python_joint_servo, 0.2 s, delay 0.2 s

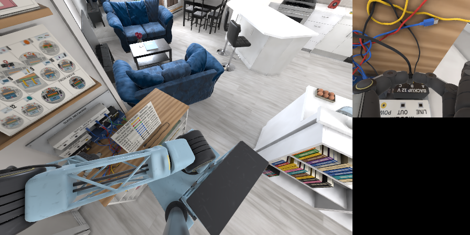R joints -73 62 -29 109 -48 -14 4, 557 510 957, 39 19 -90, -33 94 5, 7, tips 0 -18 158, 30 118 162, 0 13 160, -30 123 158. Torso joints 760. Base. Camera -8 159 1898, 41 -35 -84, -65 -76 0
arm.servo_j([-1.282, 1.080, -0.515, 1.899, -0.843, -0.240, 0.072])
arm.gripper.move(0.007)
arm.move_thumb(0.000, -0.018, 0.158)
arm.move_index(0.030, 0.118, 0.162)
arm.move_middle(0.000, 0.013, 0.160)
arm.move_ring(-0.030, 0.123, 0.158)
torso.move(0.760)
base.move(0.000, 0.000, 0.000)

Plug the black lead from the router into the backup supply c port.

arm.servo_j([-1.034, 1.195, -0.340, 1.645, -0.957, -0.100, 0.114])
arm.gripper.move(0.000)
arm.move_thumb(0.000, -0.011, 0.154)
arm.move_index(0.030, 0.121, 0.160)
arm.move_middle(0.000, 0.002, 0.154)
arm.move_ring(-0.030, 0.126, 0.156)
